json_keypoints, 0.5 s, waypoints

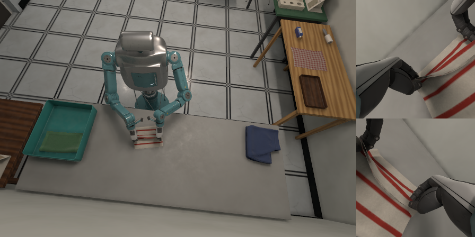R 587 -84 854, -12 -1 -99, 99 4 -12, 1, tips 16 39 123, 21 55 124, 4 55 125. L 589 102 864, -2 0 -100, -100 -2 2, 0, tips 16 -42 122, 20 -56 125, 4 -55 124. Base. Camera 987 154 2195, -38 8 -92, 6 100 6
{"right": {"points": [601.4, -83.3, 972.8, 576.6, -84.5, 855.0, 597.1, -83.7, 852.5], "thumb": [16.3, 39.2, 123.2], "index": [20.9, 54.9, 124.4], "middle": [4.5, 54.8, 124.6]}, "left": {"points": [591.9, 102.5, 984.1, 579.0, 102.2, 864.4, 599.0, 102.6, 863.9], "thumb": [16.3, -42.0, 122.4], "index": [20.2, -56.2, 124.8], "middle": [4.1, -55.2, 124.3]}, "base": [0.0, 0.0, 0.000]}

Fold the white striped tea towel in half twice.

{"right": {"points": [621.3, -83.0, 961.1, 588.4, -84.5, 845.3, 608.0, -83.6, 841.5], "thumb": [17.5, 53.4, 117.8], "index": [20.1, 45.6, 120.7], "middle": [3.9, 51.3, 122.1]}, "left": {"points": [625.0, 103.7, 966.8, 598.1, 102.7, 849.5, 617.9, 103.3, 846.6], "thumb": [17.3, -53.2, 118.2], "index": [20.0, -46.8, 121.4], "middle": [4.8, -52.4, 122.6]}}
